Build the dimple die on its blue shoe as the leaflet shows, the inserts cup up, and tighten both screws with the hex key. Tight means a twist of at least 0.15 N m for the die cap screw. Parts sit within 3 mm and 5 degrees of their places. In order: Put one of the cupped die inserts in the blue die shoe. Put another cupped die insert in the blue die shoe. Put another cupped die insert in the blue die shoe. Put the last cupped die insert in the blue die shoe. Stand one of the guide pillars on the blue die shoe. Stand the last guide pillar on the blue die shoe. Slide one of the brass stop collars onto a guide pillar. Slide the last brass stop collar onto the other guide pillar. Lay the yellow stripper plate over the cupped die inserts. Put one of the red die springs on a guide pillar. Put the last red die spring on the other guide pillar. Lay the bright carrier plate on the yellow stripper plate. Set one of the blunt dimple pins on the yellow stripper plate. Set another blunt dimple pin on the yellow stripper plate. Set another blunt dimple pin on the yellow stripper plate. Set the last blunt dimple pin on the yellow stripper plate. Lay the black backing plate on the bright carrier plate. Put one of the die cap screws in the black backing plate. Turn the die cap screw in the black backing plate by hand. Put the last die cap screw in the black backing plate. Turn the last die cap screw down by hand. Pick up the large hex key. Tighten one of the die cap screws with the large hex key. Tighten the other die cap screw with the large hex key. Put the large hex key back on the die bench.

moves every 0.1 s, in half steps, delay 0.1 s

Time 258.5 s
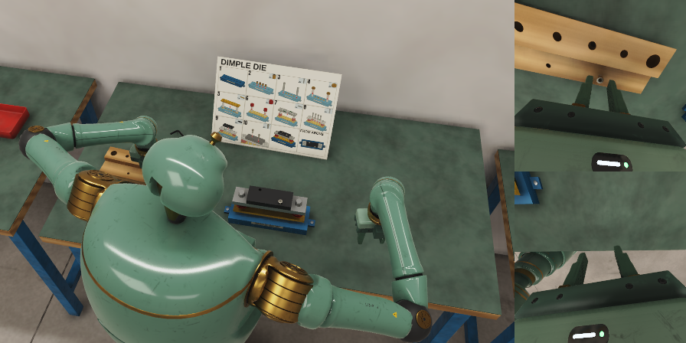C552 R582797422500600498600500503049e588764354 L421828500500600499596500473027e359749470

L500514500
hold
L500500498
L500500498500500500473
hold
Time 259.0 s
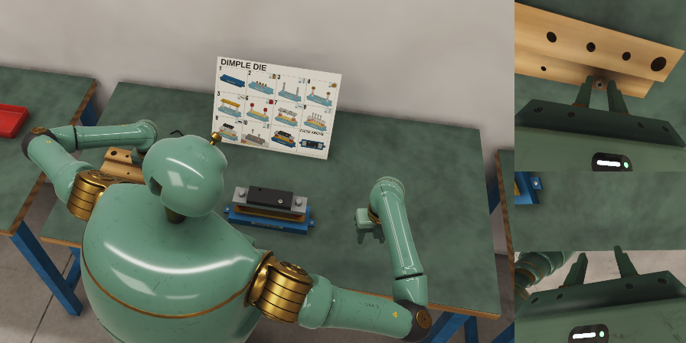C552 R582797422500600498600500503049e588764354 L421829500500600500596500473012e359750470

hold
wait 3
L500474500
L504448498500498500500
L527432491500484500500
L557434480498468500500
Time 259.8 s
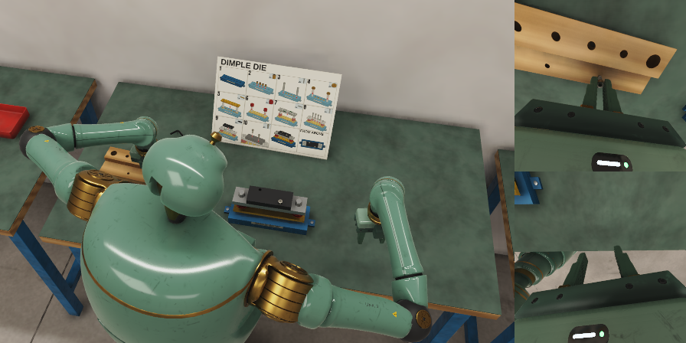C552 R582797422501600498600500503049e588764354 L423820499501600500597499477011e358747470

L586448474498456500500
L600464469500446500500
L607472466500442500500
L607472466500442500500
L607472466500442500500
